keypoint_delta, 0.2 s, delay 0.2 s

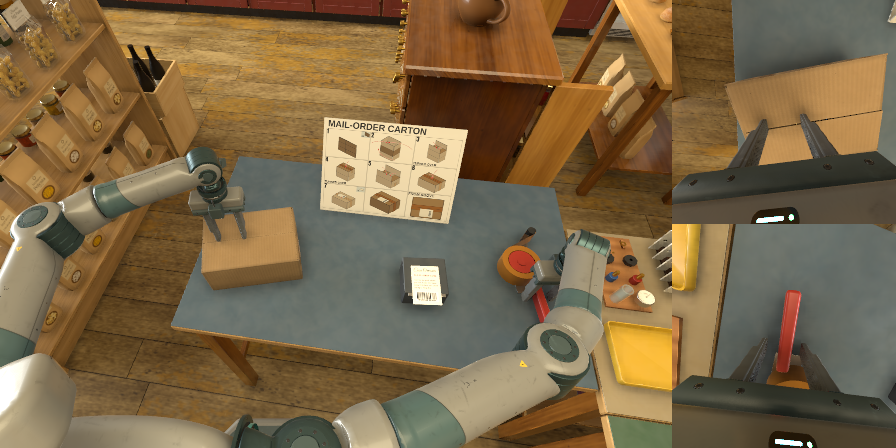R 546 1002 437, 0 100 0, -100 0 0, 60. L -311 901 584, 1 100 -8, 99 0 10, 60. Base. Camera 1029, -1 82 57, 100 2 0

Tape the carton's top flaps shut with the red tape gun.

R500513499500499501500499501 L501503500500500498500500498 B500500500
